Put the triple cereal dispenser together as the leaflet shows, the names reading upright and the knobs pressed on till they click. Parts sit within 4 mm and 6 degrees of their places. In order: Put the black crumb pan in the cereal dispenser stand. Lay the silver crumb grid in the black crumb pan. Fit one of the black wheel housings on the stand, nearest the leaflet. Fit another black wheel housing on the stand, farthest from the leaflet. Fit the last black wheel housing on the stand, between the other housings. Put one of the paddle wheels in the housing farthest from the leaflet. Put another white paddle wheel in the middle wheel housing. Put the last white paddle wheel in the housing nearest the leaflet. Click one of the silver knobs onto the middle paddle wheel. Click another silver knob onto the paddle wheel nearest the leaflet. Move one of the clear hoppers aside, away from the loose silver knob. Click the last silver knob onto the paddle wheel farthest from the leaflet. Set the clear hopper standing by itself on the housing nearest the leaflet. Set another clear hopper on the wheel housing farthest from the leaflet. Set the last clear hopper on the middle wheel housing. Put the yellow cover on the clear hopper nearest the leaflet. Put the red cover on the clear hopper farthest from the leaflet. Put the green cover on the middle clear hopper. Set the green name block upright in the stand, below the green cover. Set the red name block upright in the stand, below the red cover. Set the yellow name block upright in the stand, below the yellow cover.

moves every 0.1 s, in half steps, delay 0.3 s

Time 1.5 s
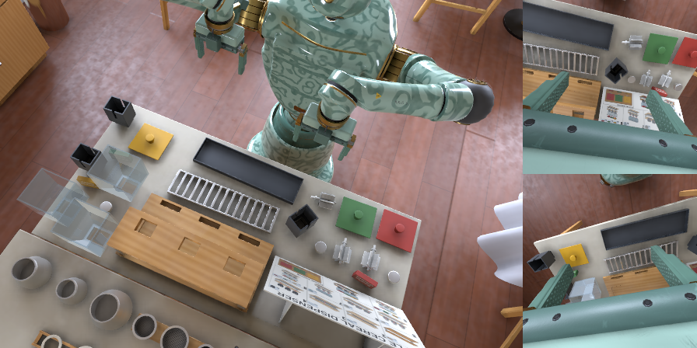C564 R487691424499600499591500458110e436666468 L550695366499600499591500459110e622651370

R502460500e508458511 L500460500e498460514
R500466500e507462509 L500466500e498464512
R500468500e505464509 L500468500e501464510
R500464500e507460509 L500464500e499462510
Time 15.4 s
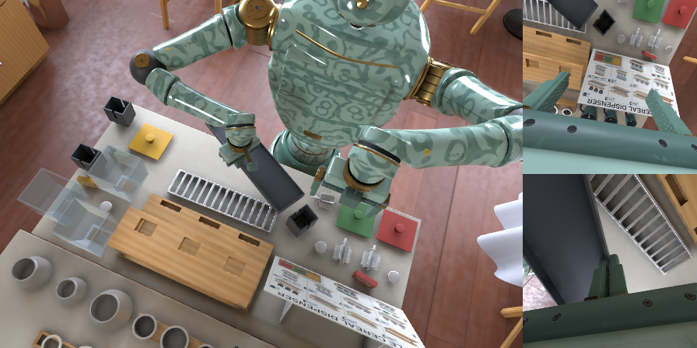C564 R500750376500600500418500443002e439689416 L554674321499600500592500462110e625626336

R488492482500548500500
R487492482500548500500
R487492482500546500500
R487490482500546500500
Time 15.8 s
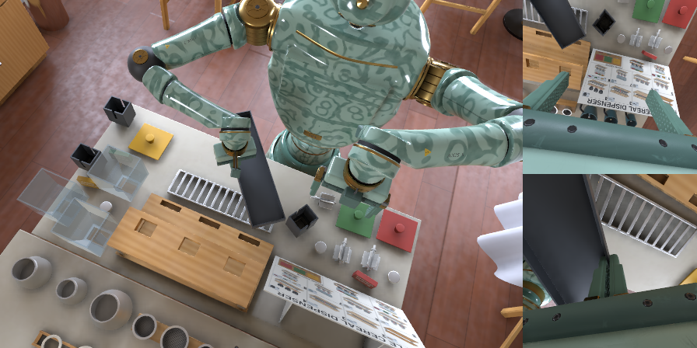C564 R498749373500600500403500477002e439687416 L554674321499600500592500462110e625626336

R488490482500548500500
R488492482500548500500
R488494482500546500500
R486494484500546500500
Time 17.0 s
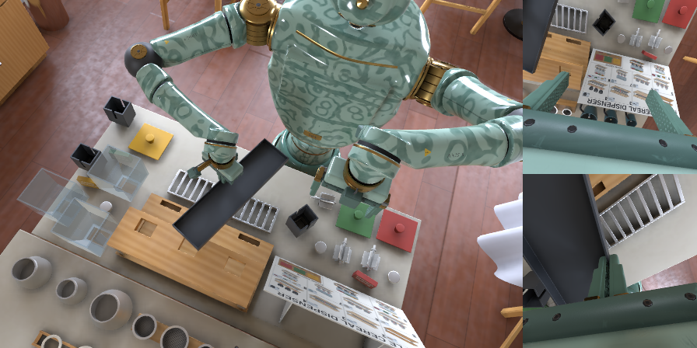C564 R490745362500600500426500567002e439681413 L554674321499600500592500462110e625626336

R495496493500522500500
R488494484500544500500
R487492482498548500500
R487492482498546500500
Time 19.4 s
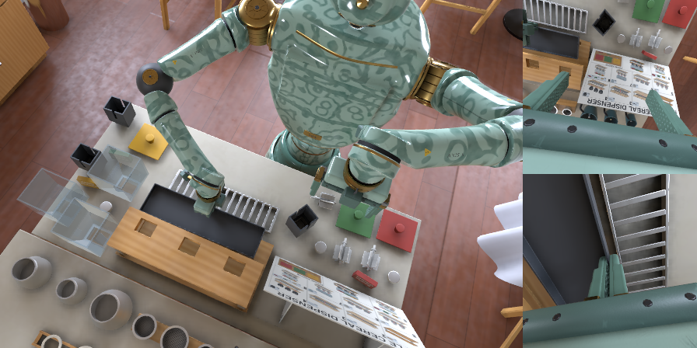C564 R480775349500600500538500593002e445693407 L554674321499600500592500462110e625626336

R488500474
hold
hold
R500496502500500500500
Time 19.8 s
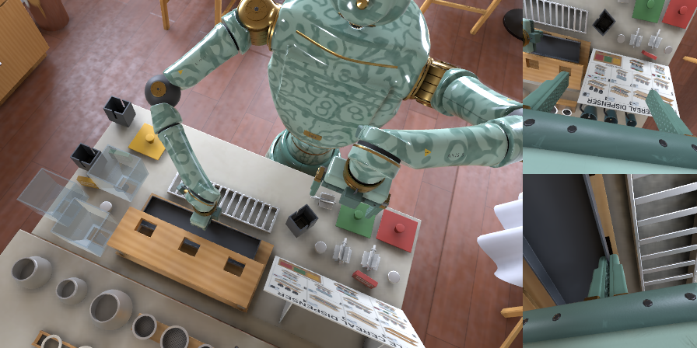C564 R477782341500600500537500593002e450698402 L554674321499600500592500462110e625626336

hold
hold
R505500493498502500500
R508502485498502502500
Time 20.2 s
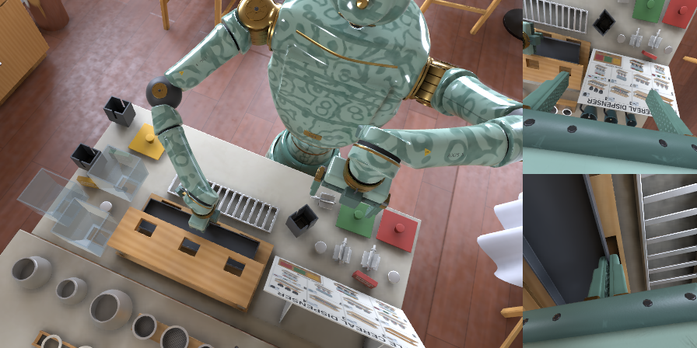C564 R477782340500600500537500593002e450698402 L554674321499600500592500462110e625626336

R511504483498502502500
R510504485
R505506493
R502508498500500500520
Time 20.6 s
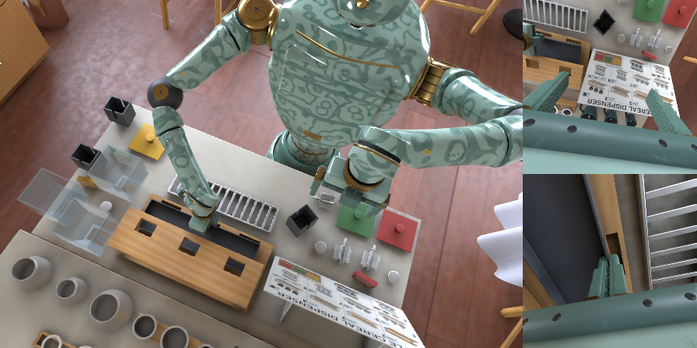C564 R477782339500600500538500592002e451698400 L554674321499600500592500462110e625626336

hold
R500500500
hold
R500500500498502502500
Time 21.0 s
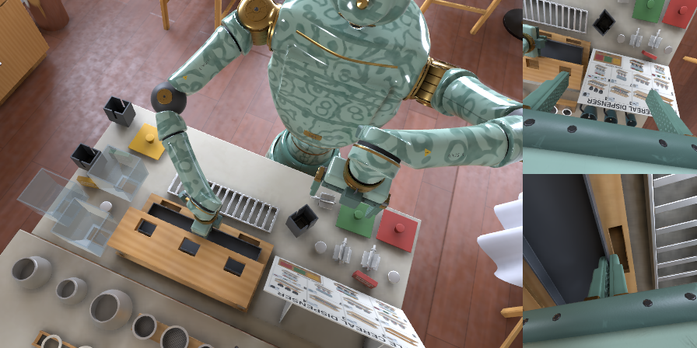C564 R479784336500600500539500592007e453700398 L554674321499600500592500462110e625626336

R499498496487502506500
R495496491476500511500
R494494489472498512500
R494494485472500512500e487496518
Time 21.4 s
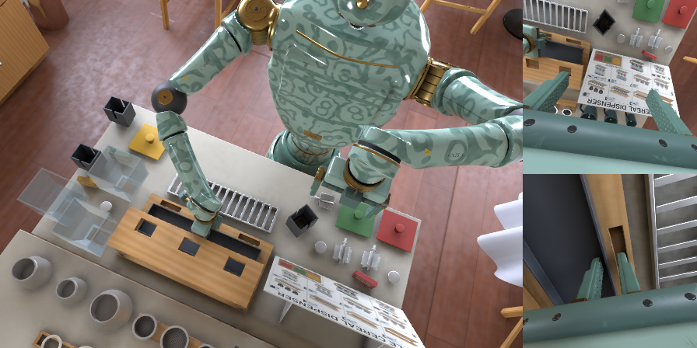C564 R479784336499600499539501592022e453700398 L554674321499600500592500462110e625626336

R495496481472500512500
R491496478470500514500
R489496478470500514500
R489496476470500512500
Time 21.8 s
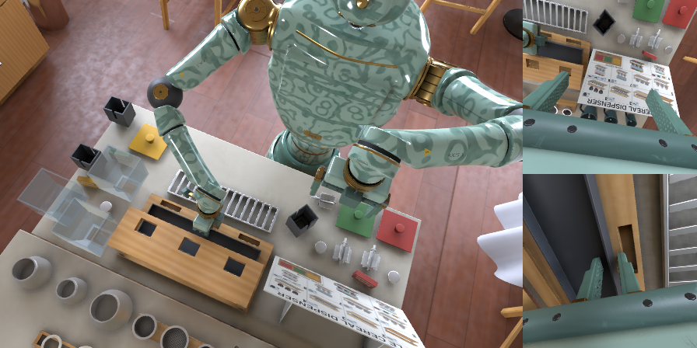C564 R478783333491597480538522590022e450699403 L554674321499600500592500462110e625626336

R488496472472500512500
R490496472474500510500
R490500472483500508500
R492500483491500505500
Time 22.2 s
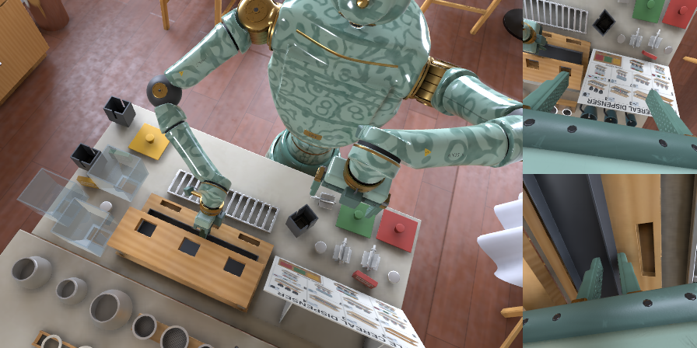C564 R475783328482589459535545582022e449702406 L554674321499600500592500462110e625626336

R497502493
R501502506
hold
hold
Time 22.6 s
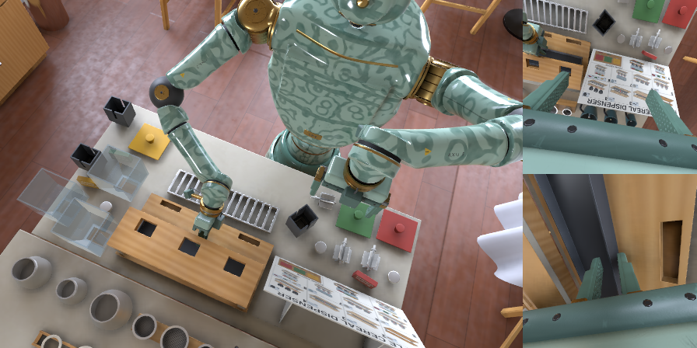C564 R474782323477582447532557575022e450705407 L554674321499600500592500462110e625626336

hold
R501492504
R501484504
R502478500
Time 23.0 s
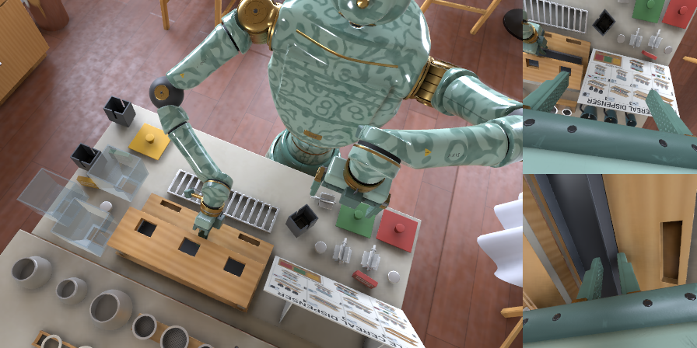C564 R474782323477581447532558575022e450705407 L554674321499600500592500462110e625626336

R500480498
R497484492
R496492487
R497502492
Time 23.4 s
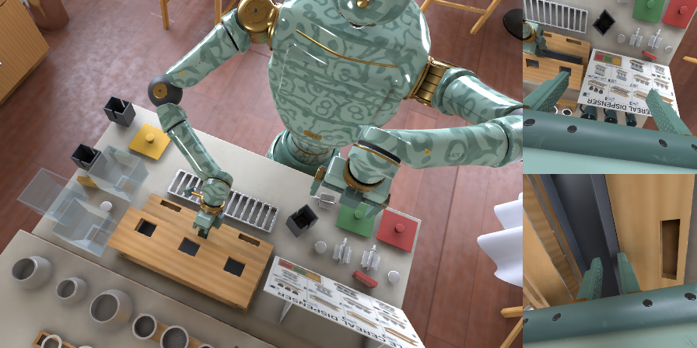C564 R474780324477582447532558575022e449704408 L554674321499600500592500462110e625626336

R500506498
R500506502
hold
hold
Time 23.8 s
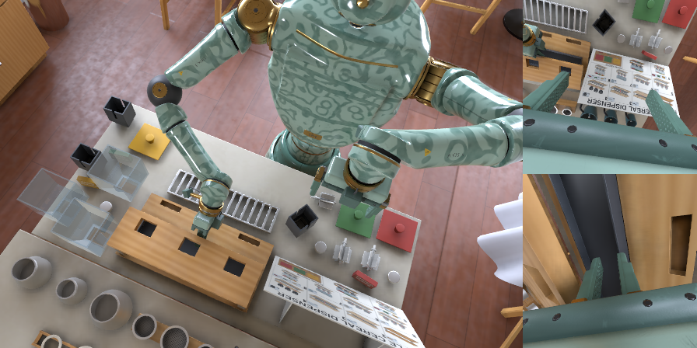C564 R473778322477582447532558575022e449703407 L554674321499600500592500462110e625626336

hold
R500494500
R500490500
hold
hold
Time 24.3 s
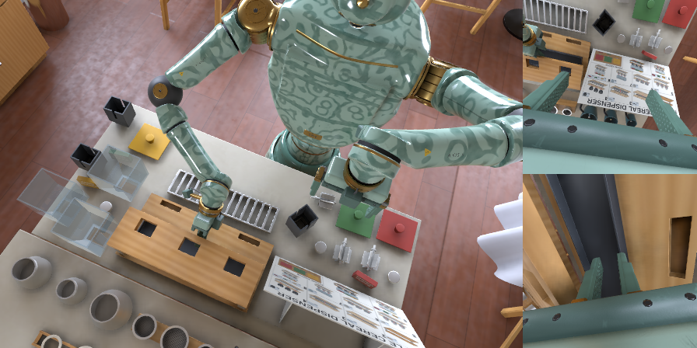C564 R473779322477582447532558575022e449703407 L554674321499600500592500462110e625626336

hold
R508480515e487484506
R515458533
R521446550
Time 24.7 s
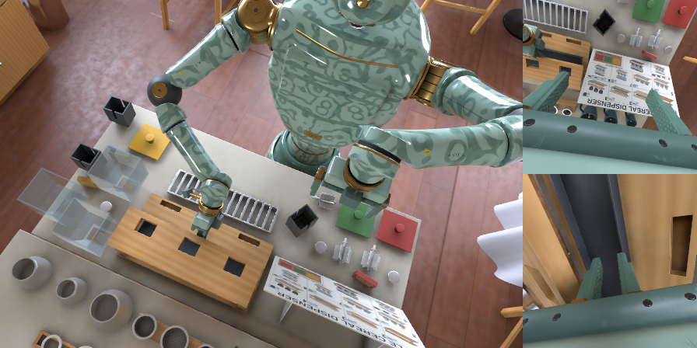C564 R473778322477582447532558575022e449703407 L554674321499600500592500462110e625626336

R525444560502496502500
R525460562504478515500
R522482556506460527500
R519498549509450536500
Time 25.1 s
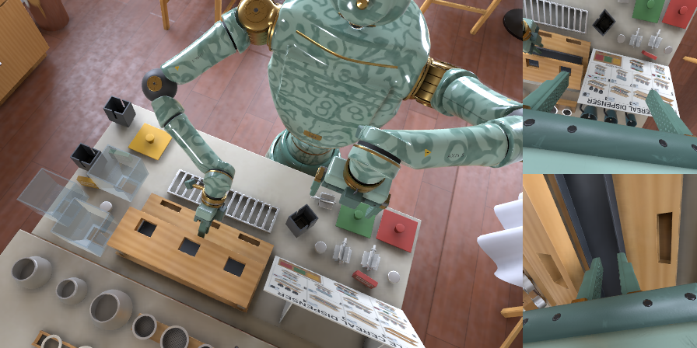C564 R476770328477582447532558575022e445699410 L554674321499600500592501462110e625626336

R516504543509448538540
R515504539511448538540
R513504538510448540540e496488501
R515506539510448540513e498490500
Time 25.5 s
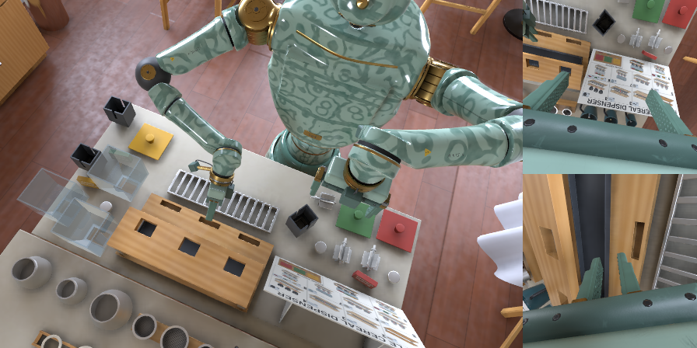C564 R480765341477580444501558582022e441696416 L554674321499600500592501462110e625626336

R515508539510450540500e498494500
R514508541510450542500e498496500
R514506541508450542500e500498498
R515506539510452542500
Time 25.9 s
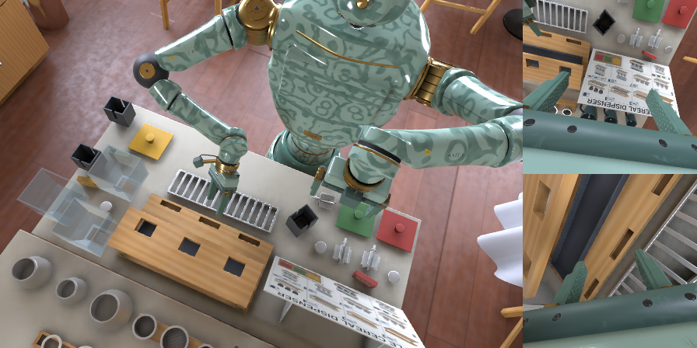C564 R483767349476576440453544576068e440694417 L554674321499600500592500462110e625626336

R515506539510456542500e502508500
R515506539507464533500e502520514
R513506536505476521500e500518516
R507502521502490510500
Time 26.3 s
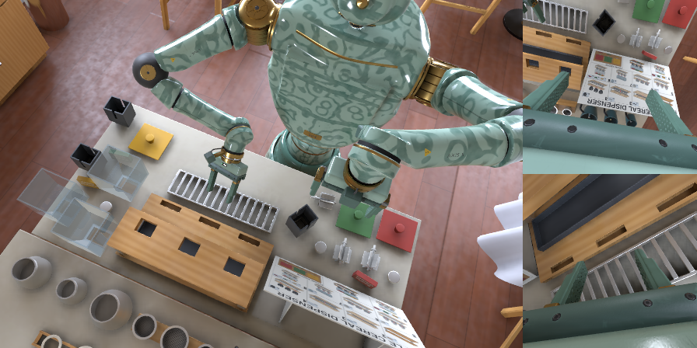C564 R486768358475573436417518553068e440694417 L554674321499600500592500462110e625626336

hold
hold
hold
R504524499498500500500
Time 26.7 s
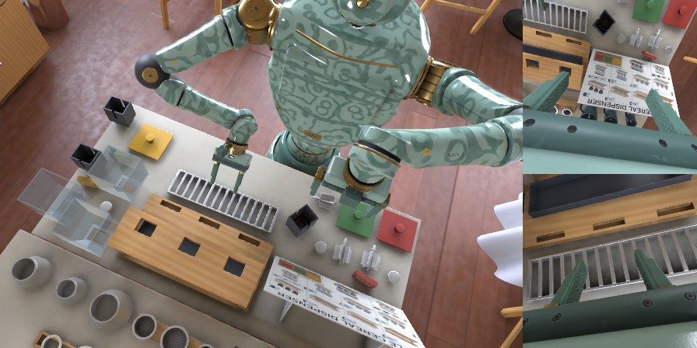C564 R489769365474571434407500536068e441697419 L554674321499600500592500462110e625626336

R508548497
R508558497498500500500e518544503
R504558499e517544509
R502554502e516532502
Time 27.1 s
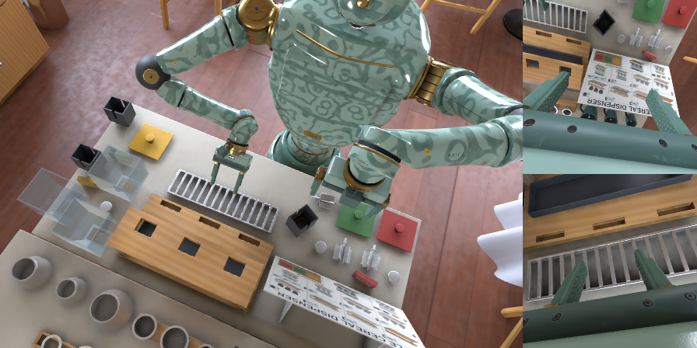C564 R489772364474570434407500536068e441699418 L554674321499600500592500462110e625626336

R502544502
R500524502
hold
hold
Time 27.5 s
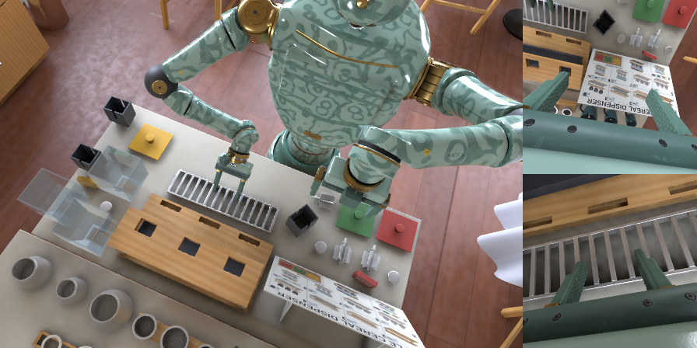C564 R490784364474570433407500536068e445707418 L554674321499600500592500462110e625626336

R500500500500500500460
R500500500500500500460
R500500500500500500460
R500500500500500500490
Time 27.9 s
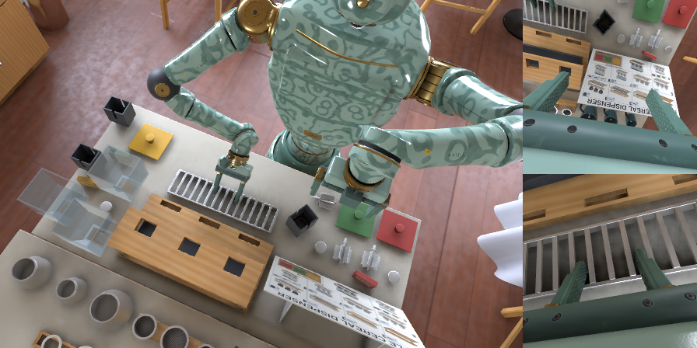C564 R490787364475570433407500536068e446708418 L554674321499600500592500462110e625626336

R500500500500500500490
R500500500500500500490
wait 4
R498478498
R495456491
R485444467500502500500
R472442443
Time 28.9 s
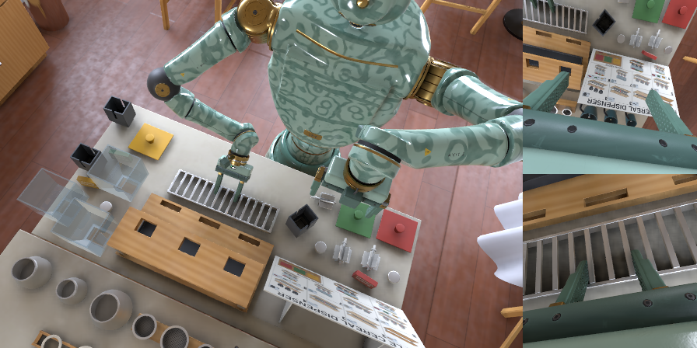C564 R490787364475570433407500536059e446708418 L554674321499600500592500462110e625626336

R464444428500502500500e485446476
R461452423e490446474
R464464430
R470480441500502500500
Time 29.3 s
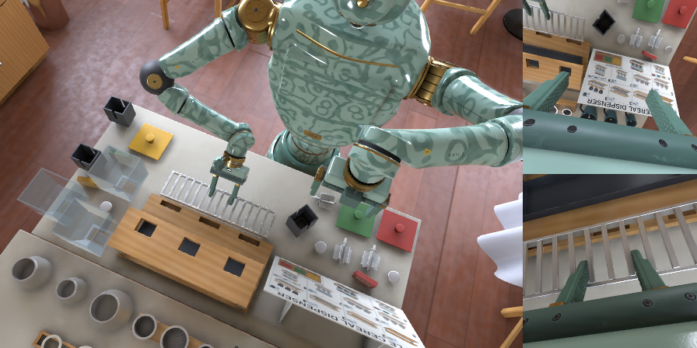C564 R486775355474570434407500537059e443701417 L554674321499600500592500462110e625626336

R478510458
R484532469
R483534465
R479522450
